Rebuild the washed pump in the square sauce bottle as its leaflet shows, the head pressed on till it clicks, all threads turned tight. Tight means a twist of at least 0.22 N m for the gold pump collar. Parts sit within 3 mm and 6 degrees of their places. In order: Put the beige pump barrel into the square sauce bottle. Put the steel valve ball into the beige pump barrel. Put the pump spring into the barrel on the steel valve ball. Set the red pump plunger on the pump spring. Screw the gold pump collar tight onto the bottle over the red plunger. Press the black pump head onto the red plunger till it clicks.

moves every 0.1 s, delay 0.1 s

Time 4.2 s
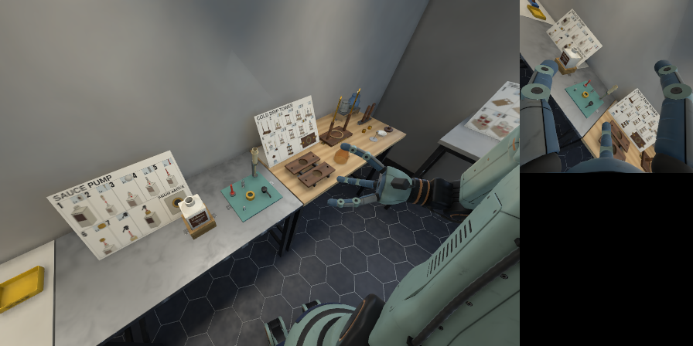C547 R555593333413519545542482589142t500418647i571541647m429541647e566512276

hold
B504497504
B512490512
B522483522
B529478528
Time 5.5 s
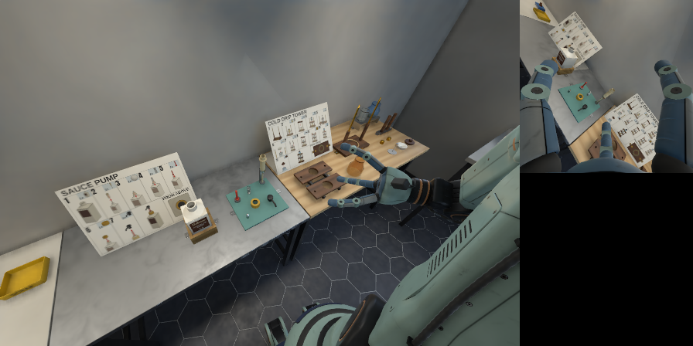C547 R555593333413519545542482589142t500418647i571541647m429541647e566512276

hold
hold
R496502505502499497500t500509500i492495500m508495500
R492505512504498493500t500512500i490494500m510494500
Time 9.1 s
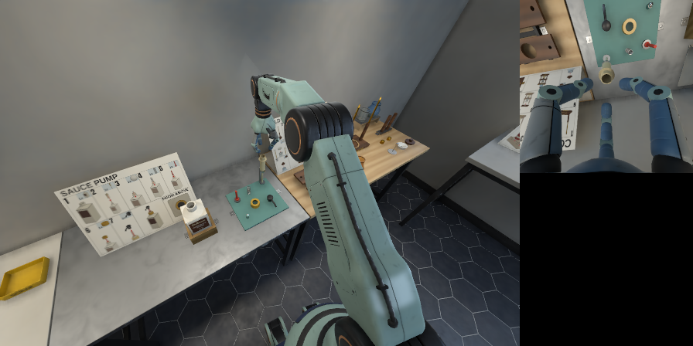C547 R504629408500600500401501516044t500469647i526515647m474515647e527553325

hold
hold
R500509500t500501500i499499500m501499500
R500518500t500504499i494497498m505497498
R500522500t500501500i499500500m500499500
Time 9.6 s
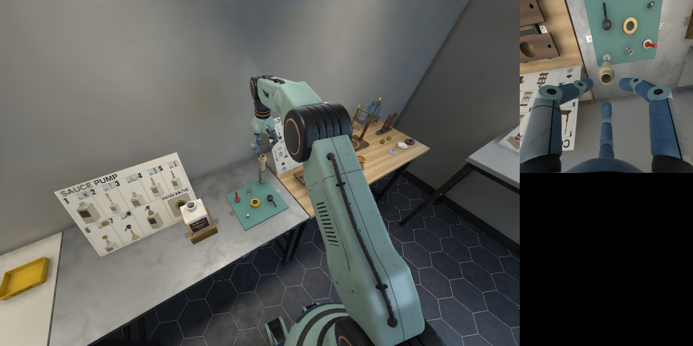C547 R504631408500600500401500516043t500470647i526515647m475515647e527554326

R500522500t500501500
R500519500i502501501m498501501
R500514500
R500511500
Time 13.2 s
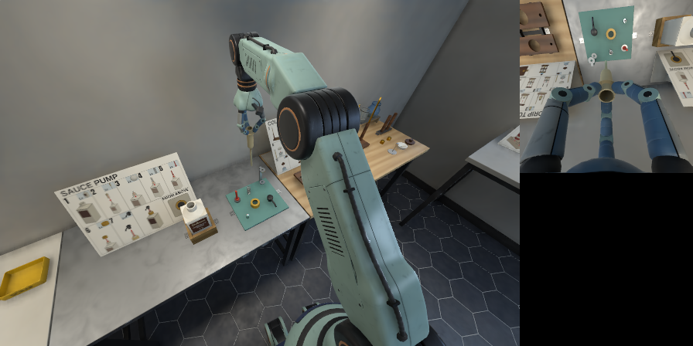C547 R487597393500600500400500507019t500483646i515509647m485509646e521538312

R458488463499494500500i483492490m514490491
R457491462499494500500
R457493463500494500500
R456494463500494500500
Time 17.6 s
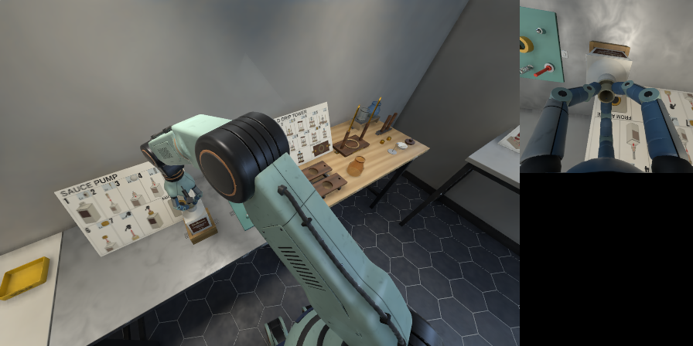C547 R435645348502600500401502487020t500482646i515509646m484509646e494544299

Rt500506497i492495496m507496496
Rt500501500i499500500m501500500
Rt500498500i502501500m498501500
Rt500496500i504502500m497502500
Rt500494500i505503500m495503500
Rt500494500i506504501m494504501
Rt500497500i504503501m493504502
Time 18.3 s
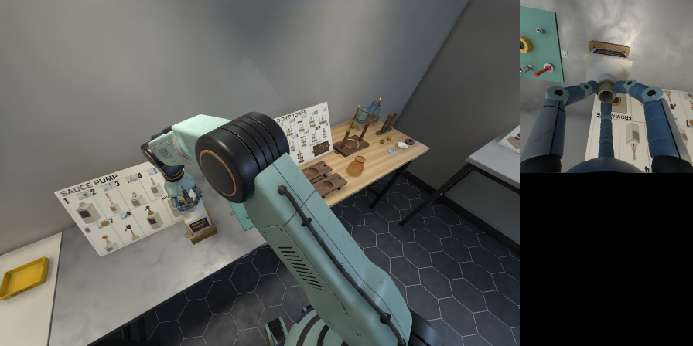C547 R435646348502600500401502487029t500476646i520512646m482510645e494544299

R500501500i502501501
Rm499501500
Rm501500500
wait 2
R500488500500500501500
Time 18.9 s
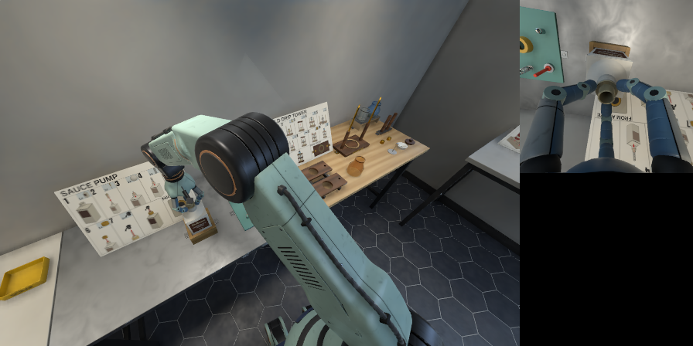C547 R435646348502600500401502487034t500475646i522513647m478513646e494544299

R501477500502500502500
R507473500511500499500
R512477500521500495500i499499499
R516485501528500493500t500503499i494497498m505497498
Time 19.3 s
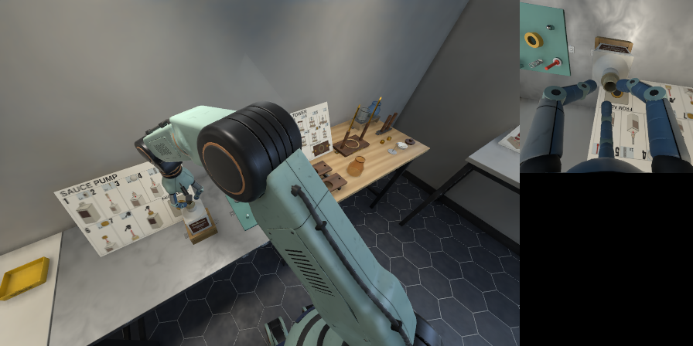C547 R438636349504599516401506488034t500475646i522513647m478513646e498535293

R519492502531500492500t500503500i497498500m503498500
R524499503532500490500t500504499i494497498m505497498
R529505505530501489500t500501501i500500501m500500501
R538512509519501491500t500503499i495497498m504497498
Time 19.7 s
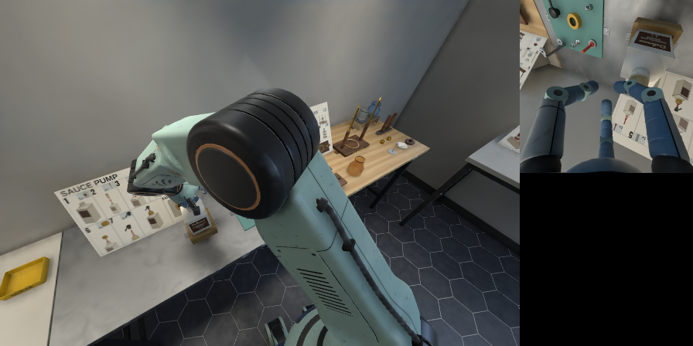C547 R449635351516581556403523495025t500479646i517510645m482510645e499530285

R547519512507501493500t500498501i502501501m498501501
R551526513495502495500t500499501
R547532512486502499500
R541536510477502504500
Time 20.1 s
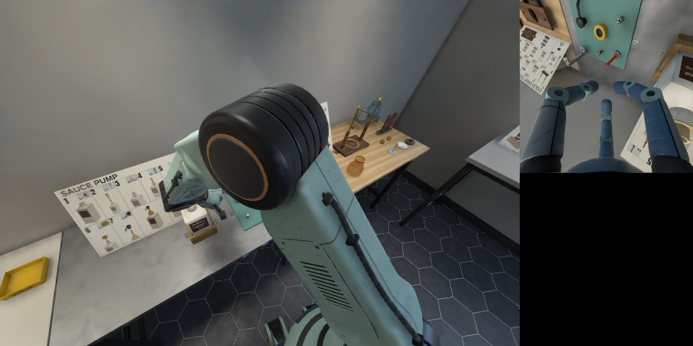C547 R469645356522582553404529496027t500478647i518510646m481511646e503530290

R536537510471501508500
R531540510470501512500
R526544509472501514500
R518547507478500512500
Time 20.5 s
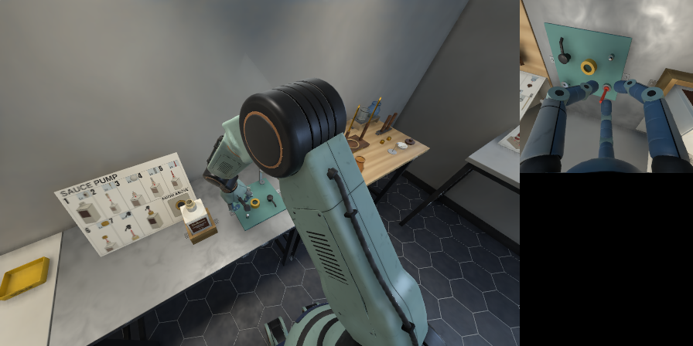C547 R483664359509599514401510489028t500478647i519511646m481511646e512536305

R511545504485499509500
R506536501492499505500
R503525500497500502500
R501512500
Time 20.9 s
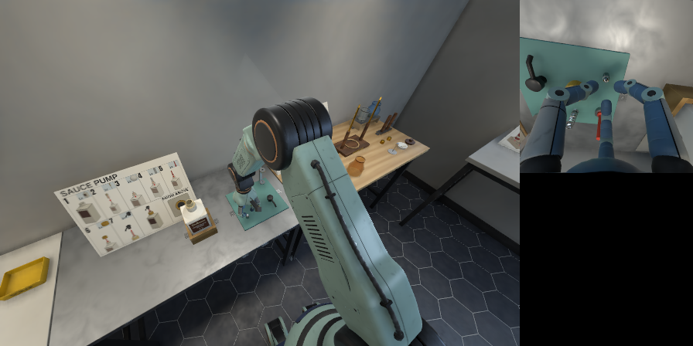C547 R486679360500600500401501487028t500478647i519511646m481511646e512547315

hold
hold
R500506499t500501499
R501512499t500505498i496498498m504498498
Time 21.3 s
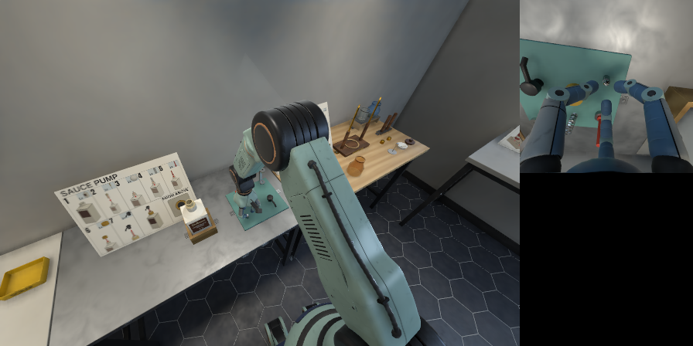C547 R486681360500600500401500487028t500478647i519511646m481511646e512548316

R501513499t500502499i499499500m502499500
R500509500t500503499i497498499m503498499
R500507500t500502499i496498499m503498499
R500507500t500503499
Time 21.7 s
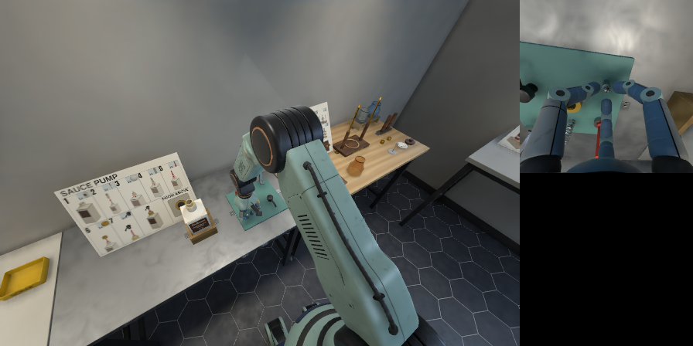C547 R486686360500600500401500487020t500482645i516509645m484509645e511551318

R500505500t500497501i502501501m498501501
Rt500500501i499499500m501499500
Rt500497502i503502502m498501502
Rt500503501i498499501m502499501
Rt500504500i498499501m502499501
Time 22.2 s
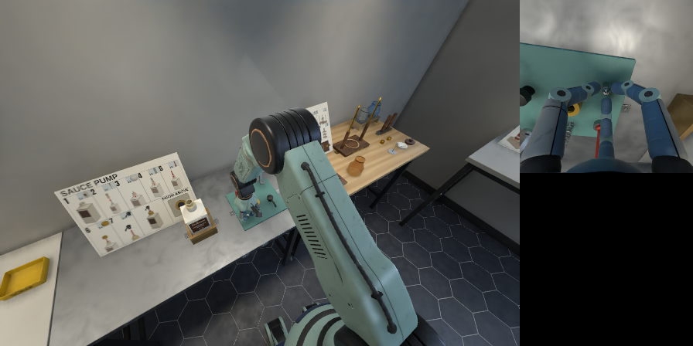C547 R486687360500600500401500487021t500481647i516509646m484509646e511552318

Rt500505500i496498500m504498500
Rt500505500i496497500m504498500
Rt500504500i496497500m504498500
Rt500505500i496497500m504498500
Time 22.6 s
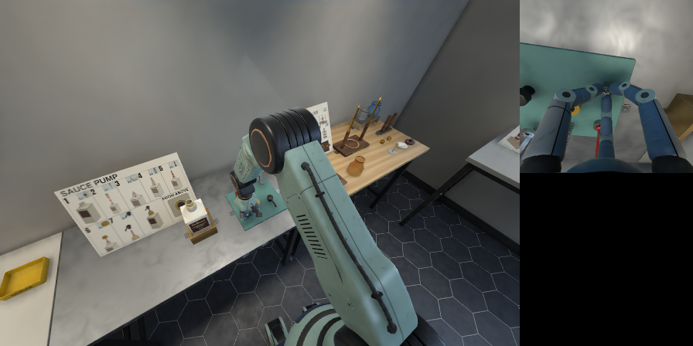C547 R486687360500600500401500487010t500487647i511506647m488507646e511552318

Rt500501500i495498500m504498500
Ri498499500m501500500
Rt500504497i494497496m504497497
Rt500506497m505497496
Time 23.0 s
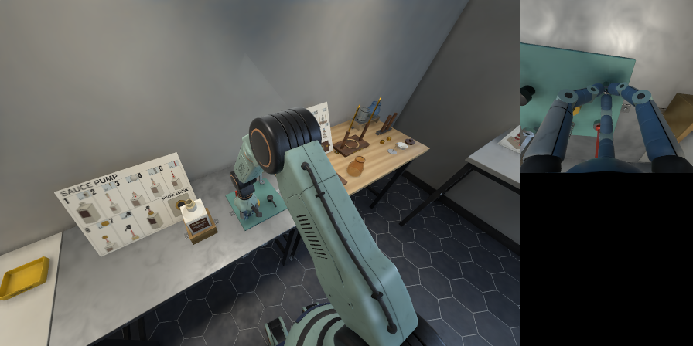C547 R486687360500600500401500487008t500488647i510505647m489506647e511552318

Ri494497496
hold
Rt500504498m504498498
hold
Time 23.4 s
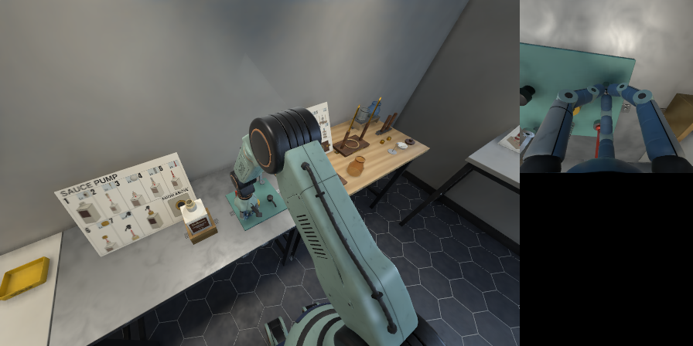C547 R486687360500600500401500487006t500489646i509505646m490506645e511552318

hold
R499488500
R499474500
R496460499m503498499
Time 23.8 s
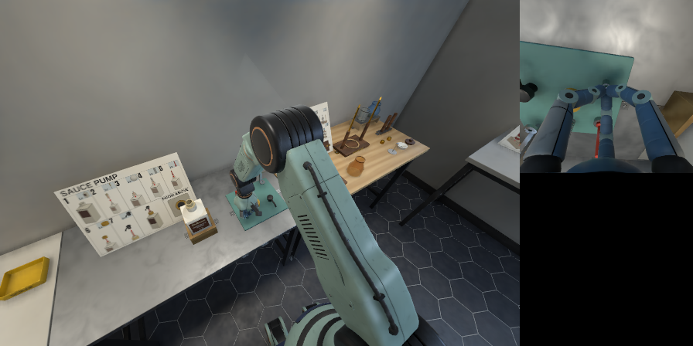C547 R486681360500600500401500487001t500491645i506504645m492505644e512548316

R491450498
R483445496t500501502i499499502m500500502
R477447495t500502502m501500502
R470449494t500503501i498499501m502499501
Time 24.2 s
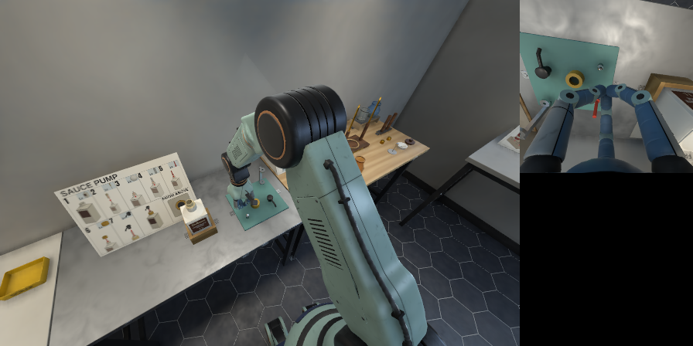C547 R479659359500600501401500487001t500491647i507504647m492505646e514536306

R465453491t500505500i497498500m504498500
R460459490t500503498i496498498m503498498
R473477494t500505497i493496496m505497497
R490494498t500506497m506496497
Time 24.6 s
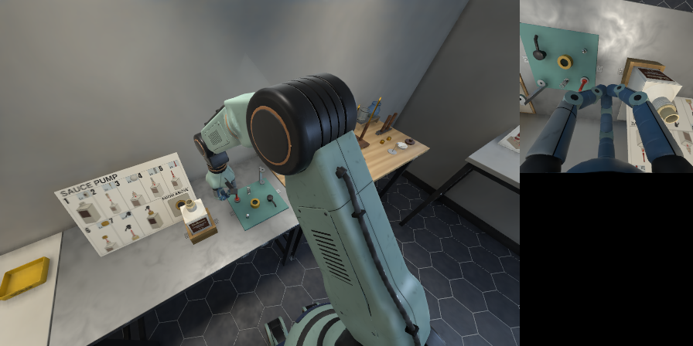C547 R465642355501600501401501487000t500493647i506504647m493504647e512531300

hold
hold
R509507502t500505498i494496497m505497497
R518515504t500499498i500499498m500500498
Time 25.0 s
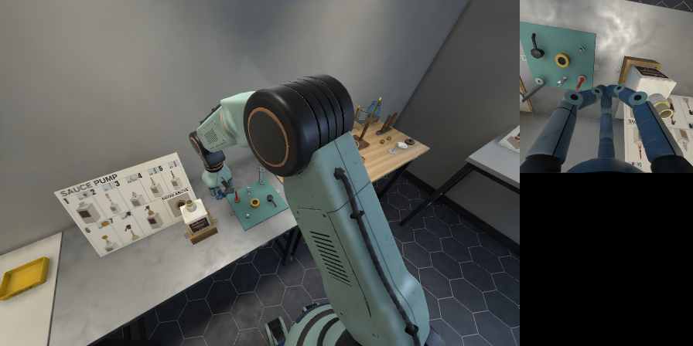C547 R466643355500600500401500487000t500493647i506504647m493504647e512532300

R524523506t500490499i508504499m492504499
R526527506t500486499i513507499m488507499
R525530506t500487500
R523531506m493504501
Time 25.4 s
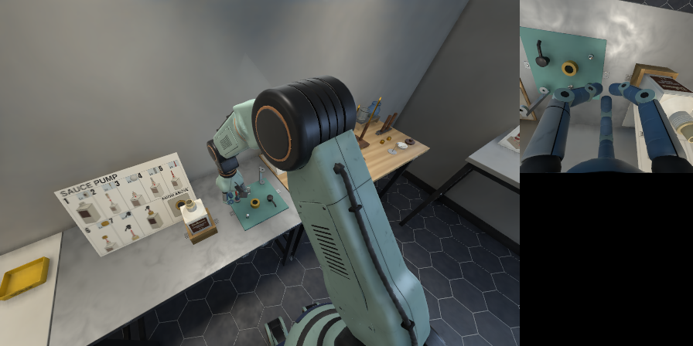C547 R476654358500600500401500487021t500480646i516509646m484509646e514534304

R520534505500500500500
R517535504
R513536503
R510536503
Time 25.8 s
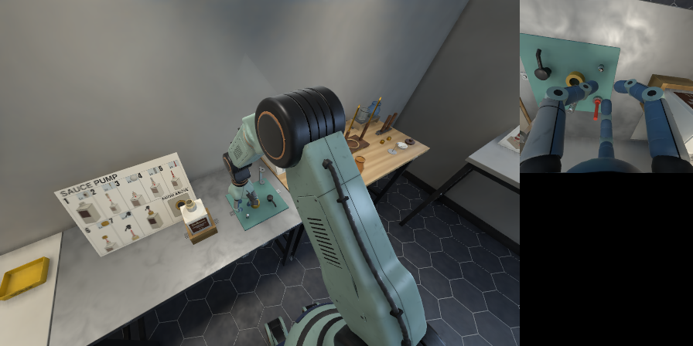C547 R484670360500600500401500487028t500478646i519511646m481511647e514541312

R506531502
R503524500
R501512500
hold
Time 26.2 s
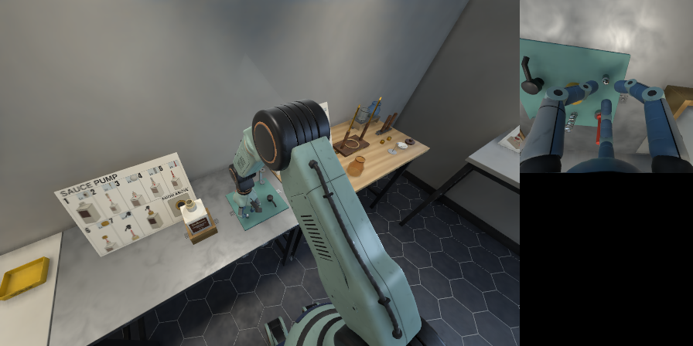C547 R486680360500600500401500487028t500478646i519511646m481511647e512547316

hold
hold
R500507499m501500500
R501513499t500503499i496498498m505497498
R501514500t500503500i498499500m502499500
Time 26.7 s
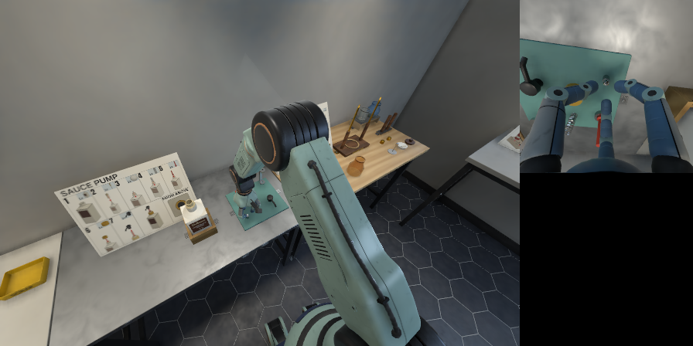C547 R486682360500600500401500487028t500478646i519511646m481511647e512549317

R500511500t500502499i497498499m504498498
R500509500t500501501i500500501m499501501
R500507500t500502499i498499499m503498499
R500504500t500498501i501501501m498501501
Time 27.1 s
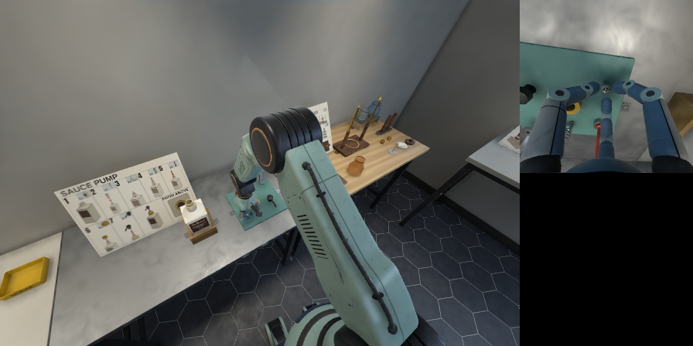C547 R486687360500600500401500487022t500480646i517510646m484509646e511552318

Rt500500501
Rt500499501
Rt500505500i497498500m503498500
Rt500506500m504498500
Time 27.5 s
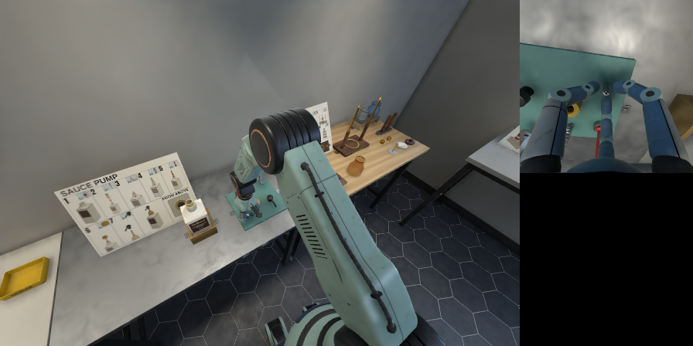C547 R486687360500600500401500487023t500481647i517510646m484510646e511552318

Ri496497500
Rt500505500i496498500m504498500
Rt500505500i496498500m504498500
Rt500505500i496498500m504498500
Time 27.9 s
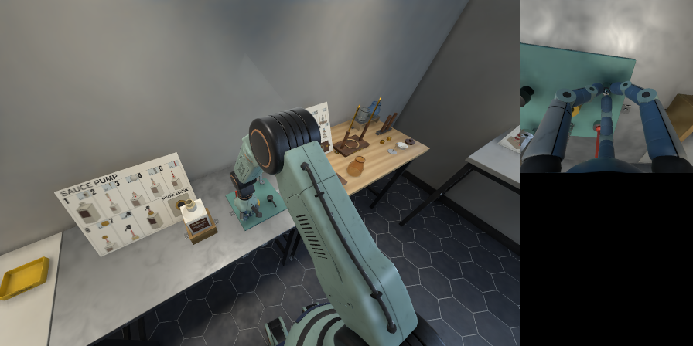C547 R486687360500600500401500487011t500487647i512507646m488507646e511552318

Rt500500499i496498500m504497500
Rt500502499i499500500m501499500
Rt500506497i496497497m505497497
Rt500508497i495497496m506497496
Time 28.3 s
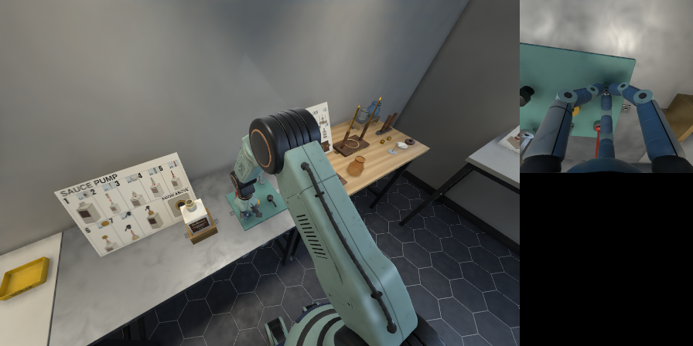C547 R486687360500600500401500487009t500488647i511506647m489506647e511552318

Rt500507497i495497497
Rm505496497
Rt500505498
hold
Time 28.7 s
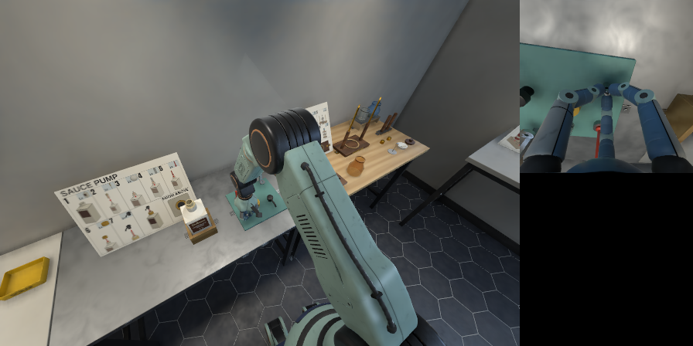C547 R486687360500600500401500487008t500489647i511506646m490507646e511552318

hold
R499498500
R499496500
R500495500
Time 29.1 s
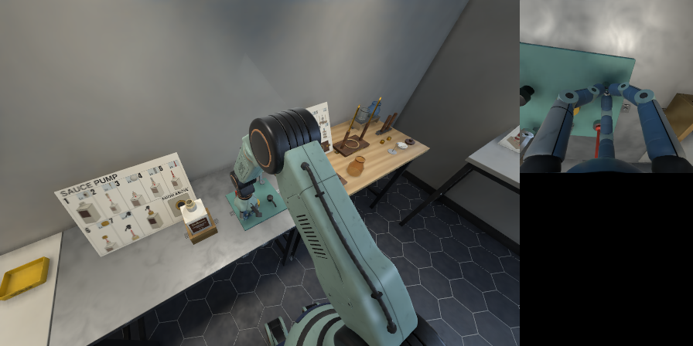C547 R486686360500600500401500487008t500489647i511506646m490506646e511552318

R500494500
R500494500
R500494500
hold
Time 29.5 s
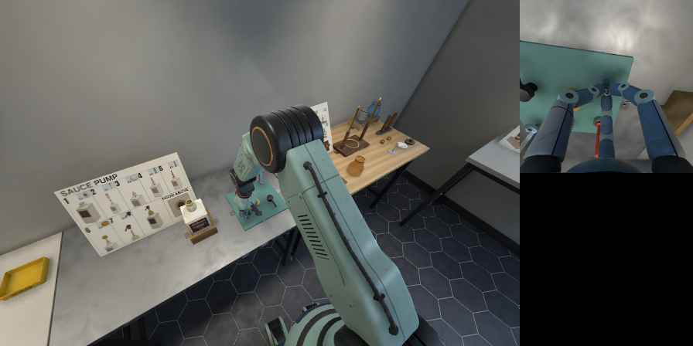C547 R486684360500600500401500487008t500489647i511506646m490506646e512550317

hold
hold
R500488500
R499475499
